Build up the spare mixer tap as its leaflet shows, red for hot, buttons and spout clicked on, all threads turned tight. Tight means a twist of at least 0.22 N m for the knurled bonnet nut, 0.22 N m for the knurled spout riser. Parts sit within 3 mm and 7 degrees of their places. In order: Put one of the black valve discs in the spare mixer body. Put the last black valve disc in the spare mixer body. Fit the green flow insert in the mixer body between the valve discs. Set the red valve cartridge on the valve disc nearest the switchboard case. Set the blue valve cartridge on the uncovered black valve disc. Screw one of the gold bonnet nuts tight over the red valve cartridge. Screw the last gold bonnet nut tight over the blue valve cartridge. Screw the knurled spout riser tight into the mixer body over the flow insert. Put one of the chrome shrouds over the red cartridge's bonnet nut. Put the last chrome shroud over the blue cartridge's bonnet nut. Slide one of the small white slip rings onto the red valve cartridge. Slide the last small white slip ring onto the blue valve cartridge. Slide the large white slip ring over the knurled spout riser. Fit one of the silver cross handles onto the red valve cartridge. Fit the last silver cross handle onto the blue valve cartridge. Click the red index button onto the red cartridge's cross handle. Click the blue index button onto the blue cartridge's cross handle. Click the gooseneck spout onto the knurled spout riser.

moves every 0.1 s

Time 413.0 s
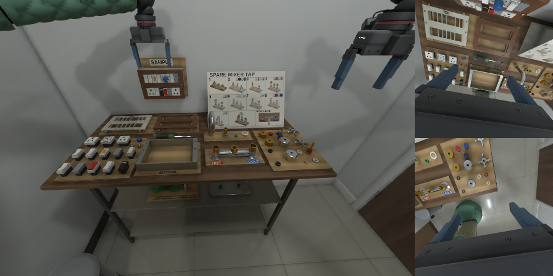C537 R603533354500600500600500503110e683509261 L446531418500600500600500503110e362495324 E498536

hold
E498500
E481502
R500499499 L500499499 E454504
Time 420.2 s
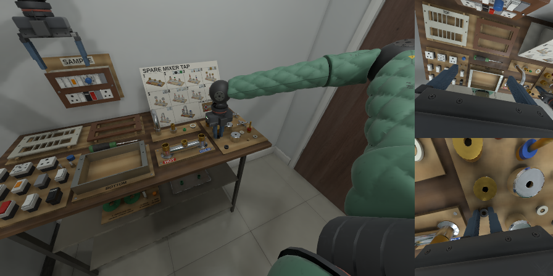C539 R512609391500600500592500540020e631522359 L382531387500600500592500538110e337494269 E477538

R500497498
R499493498
R499486498500500500496
R495474496e493489501
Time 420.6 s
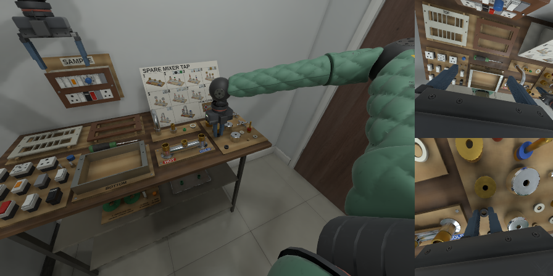C539 R512605391500600500592500540020e631521359 L382531387500600500592500538110e337494269 E477538

R489464493e489483502
R477462487e479480508
R467465481e470479513
R460474476e462478516
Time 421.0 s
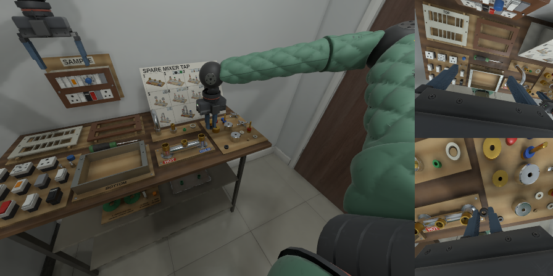C539 R502591385500600500592500540020e625512361 L382530387500600500592500538110e337494270 E477538

R457480474e458480517
R454484473e454481518
R454488473e452483517
R454490472e450485516
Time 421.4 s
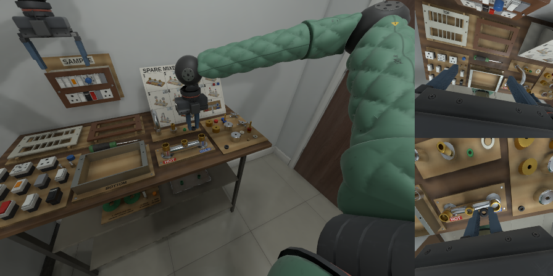C539 R483585374500600500592500540020e609503366 L382530387500600500592500538110e337494270 E477538

R454491472e448486515
R456492473e449488513
R458492475e452490511
R467495480e460494508
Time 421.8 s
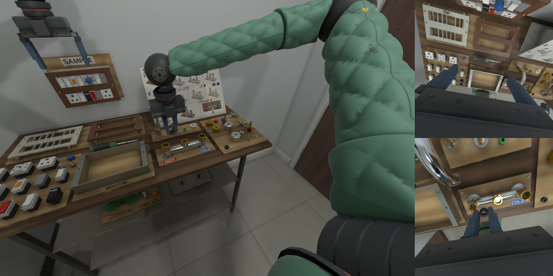C539 R465582364501600500592499540020e589496371 L382531387500600500592500538110e337494270 E477538

R476498485
R486501490
R493502495
R498502498
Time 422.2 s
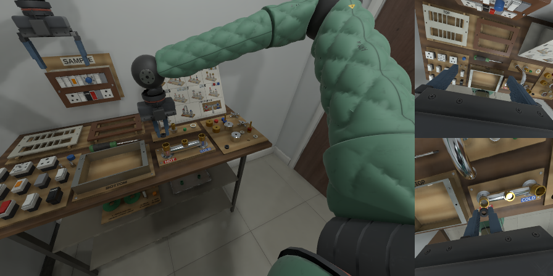C539 R459583360500600500592500540020e580494372 L382530387500600500592500538110e338494270 E477538

R500502499
hold
hold
hold
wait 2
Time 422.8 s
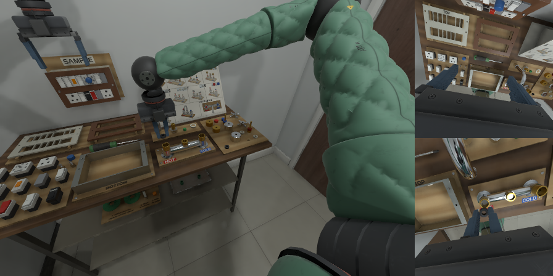C539 R459584360500600500592500540020e580495373 L382530387500600500592500538110e337494269 E477538

R503499500
hold
R502499500
hold
hold
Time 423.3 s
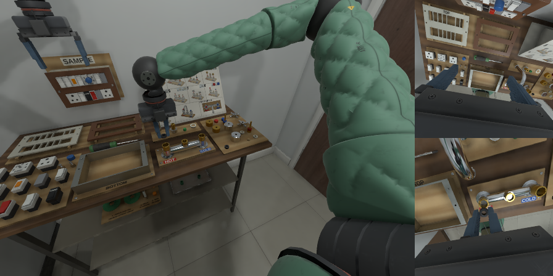C539 R459584361500600500592500540020e581495373 L382530387500600500592500538110e337494269 E477538

R500503499
R500508500
R500518500
R501525499e491513508
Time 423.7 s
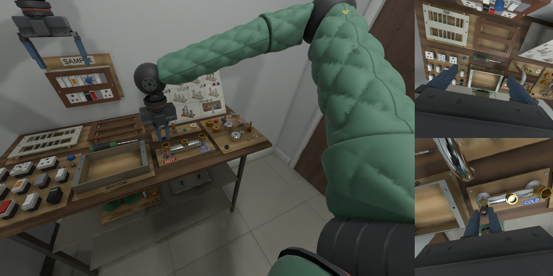C539 R459590361500600500592500540020e580497374 L382530387500600500592500538110e337494270 E477538

R501521499
R500510499
R501503499
R501501499
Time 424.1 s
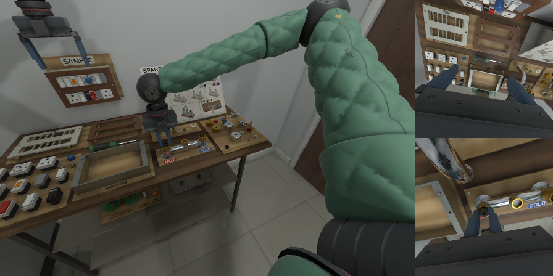C539 R459594361500600500592500540020e578499375 L382531387500600500592500538110e337494269 E477538

R501500499
hold
hold
hold
R501499499500500500510
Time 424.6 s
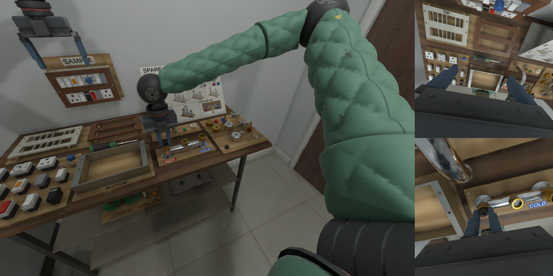C539 R459595361500600500592500540020e578500375 L382531387500600500592500538110e337494269 E477538

R501498499500500500509
hold
hold
R501496499
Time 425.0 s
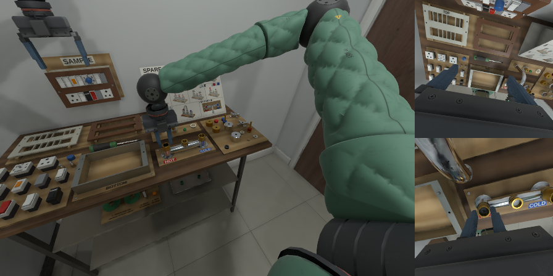C539 R459595361500600500592500540029e578500375 L382530387500600500592500538110e337494269 E477538

R502490499
R513487502500500500505
R531489505e531503494
R546494508e546507491
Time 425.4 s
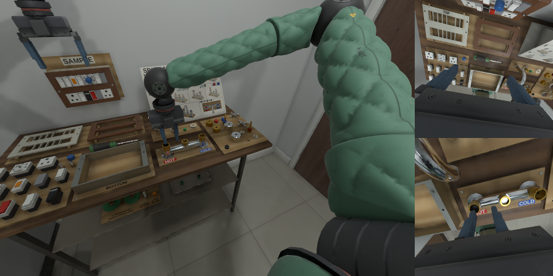C539 R467591362500600500592500540034e586499373 L382530387500600500592500538110e338494269 E477538

R554498510e554513489
R557501511e557517487
R558503511e557521485
R557503511e556521482
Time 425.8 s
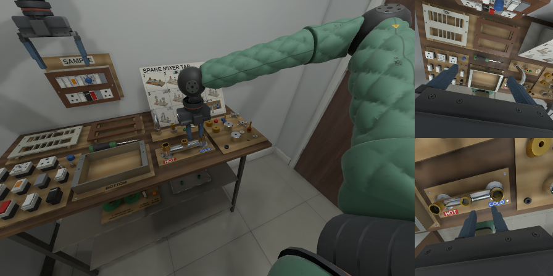C539 R490592367500600500592500540034e610504366 L382530387500600500592500538110e337494270 E477538

R556502511e554521479
R556503511e553524476
R555507510e550527475
R547511508e540526479
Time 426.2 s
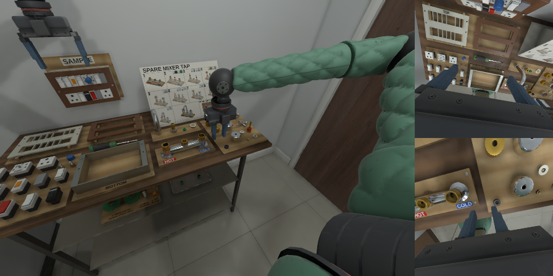C539 R514594372500600500592501540034e634514355 L382530387500600500592500538110e337494270 E477538

R532513505e525519487
R518514503e513514495
R507511501e503513502
R502507500e499512505
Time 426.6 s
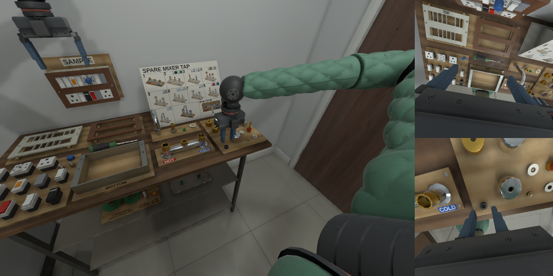C539 R521600373500600500592500540034e643522350 L382530387500600500592500538110e337494270 E477538

R500503499e499510505
R500500499e497507505
hold
hold
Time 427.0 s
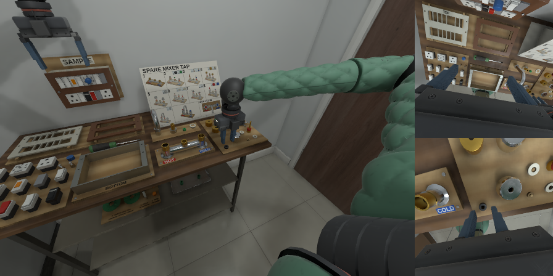C539 R521601373500600500592500540034e643525350 L382530387500600500592500538110e337494270 E477538

hold
hold
hold
R499499499
R498498498
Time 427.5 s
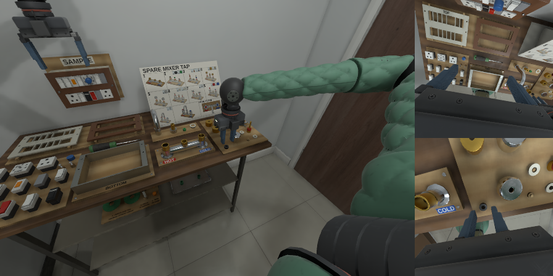C539 R521601373500600500592500540034e643525351 L382530387500600500592500538110e337494270 E477538

R498498498
hold
hold
R500504499
R500509499
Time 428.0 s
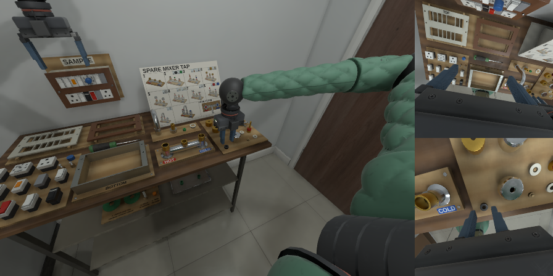C539 R520602373500600500592500540034e643525351 L382530387500600500592500538110e337494270 E477538

R500513498
R499513499
R499510499
R499506499
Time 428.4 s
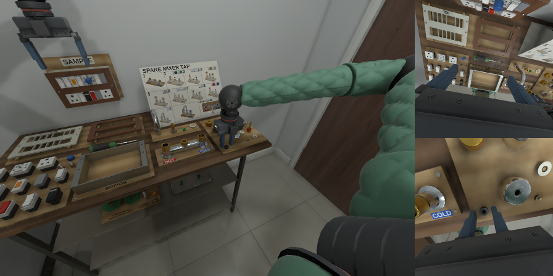C539 R520607373500600500592500540034e642527352 L382530387500600500592500538110e337494270 E477538

R500503498
hold
R500499499
R500498499500500500483
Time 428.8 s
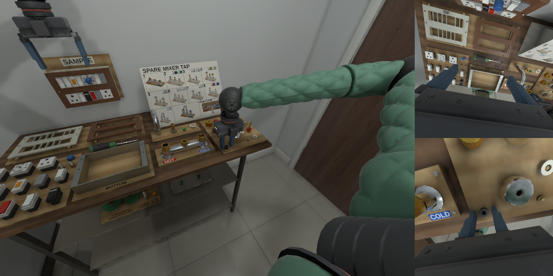C539 R520609373500600500592500540034e642528352 L382530387500600500592500538110e337494270 E477538

hold
hold
R499499499
R499498499
R499493499501500500496
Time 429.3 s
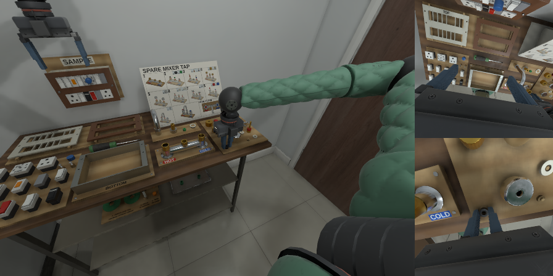C539 R520609373500600500592500540020e642528352 L382530387500600500592500538110e337494270 E477538

R499487499
R494476499e491489504
R486468500e485482508
R473467501e473477516
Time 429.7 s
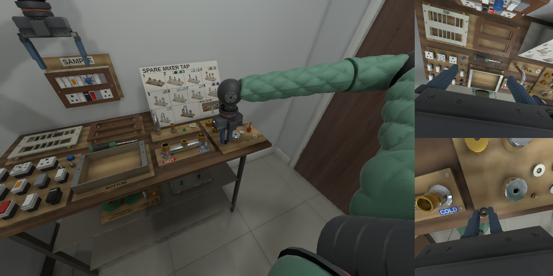C539 R519602373500600501592500540020e640524352 L382530387500600500592500538110e337494270 E477538

R461472502e461476524
R455477503e455475526
R457483503e455480524
R466489502e463488519
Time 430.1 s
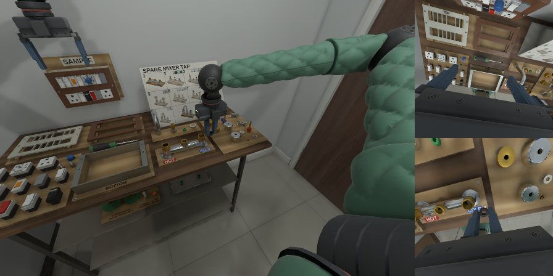C539 R501591375501600500592499540020e625513361 L382531387500600500592500538110e337494270 E477538

R475493501e471493515
R485497500e481497510
R492501499e487500507
R496502499
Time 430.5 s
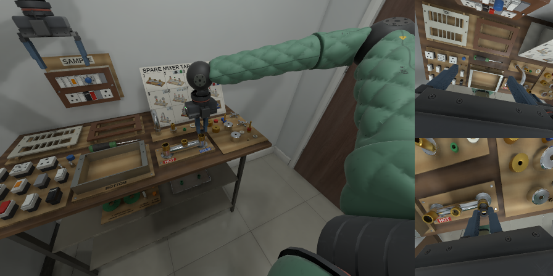C539 R494590376500600500592500540020e617511365 L382530387500600500592500538110e337494270 E477538

R498501500
R500500499
hold
hold
